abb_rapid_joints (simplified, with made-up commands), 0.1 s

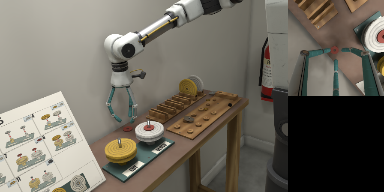R joints 84 8 -108 82 85 -70 -44, 586 77 47, 1 1 -100, -50 87 0, 45, tips 0 -29 200, 25 15 199, -25 14 199. Torso joints 483. Base. Camera -158 565 515, 72 -57 -39, -65 -75 -10
MoveAbsJ [83.7,7.7,-108.3,81.9,85.4,-69.8,-43.8], v10, fine, tool0;
g_MoveTo 44.7;
Set_thumb [0.0,-29.1,199.6];
Set_index [24.6,14.6,199.4];
Set_middle [-24.9,14.0,199.2];
Set_torso [483.0];
Set_base [0.0,0.0,0.0];

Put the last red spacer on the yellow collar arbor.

MoveAbsJ [81.8,7.3,-109.2,80.0,83.2,-67.9,-44.1], v150, fine, tool0;
g_MoveTo 44.4;
Set_thumb [0.0,-28.5,199.6];
Set_index [24.7,14.7,199.4];
Set_middle [-25.1,14.0,199.1];
Set_base [0.1,0.0,0.0];
